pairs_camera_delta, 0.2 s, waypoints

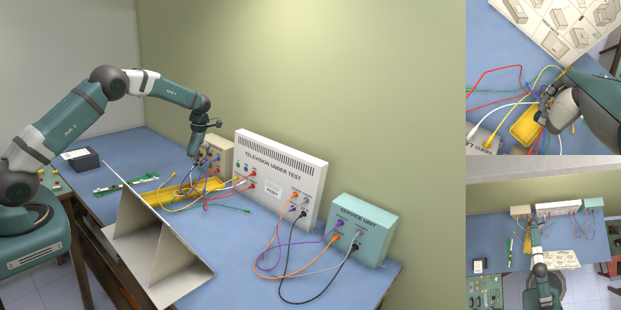R -109 28 1186, 39 66 65, -70 67 -25, 0, tips 18 38 106, 19 51 108, 7 45 63. Base. Camera 720, 5 -90 -43

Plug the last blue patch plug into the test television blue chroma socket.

position x=+14 y=+10 z=+2 rotation rx=+0.3 ry=+1.1 rz=+0.1 thumb thumb_x=+0 thumb_y=+5 thumb_z=-3 index index_x=+1 index_y=-6 index_z=-4 middle middle_x=+0 middle_y=+0 middle_z=+1
